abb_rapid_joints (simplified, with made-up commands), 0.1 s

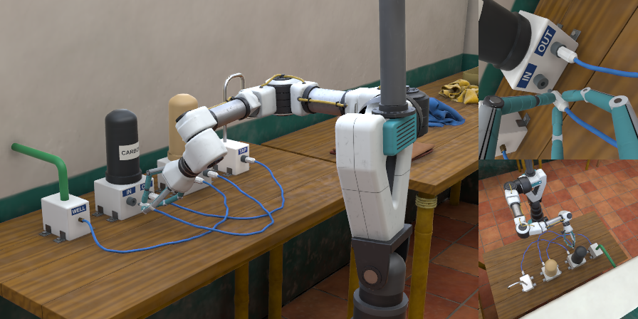R joints 92 17 -92 104 -141 92 94, 646 41 57, 74 -9 -67, -66 8 -74, 12, tips 0 -11 198, 12 6 198, -12 5 198. Torso joints 289. Camera -509 1387 758, 51 -80 -31, -84 -54 0
MoveAbsJ [92.3,17.0,-92.3,104.2,-141.4,91.6,94.5], v10, fine, tool0;
g_MoveTo 12.5;
Set_thumb [0.0,-11.1,197.8];
Set_index [12.3,5.6,198.3];
Set_middle [-12.2,5.5,198.2];
Set_torso [289.4];

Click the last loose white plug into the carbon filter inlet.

MoveAbsJ [92.5,17.0,-91.5,101.0,-139.6,90.2,91.9], v150, fine, tool0;
g_MoveTo 12.0;
Set_thumb [0.0,1.5,193.6];
Set_index [-16.7,-5.0,185.4];
Set_middle [16.3,-4.5,185.7];
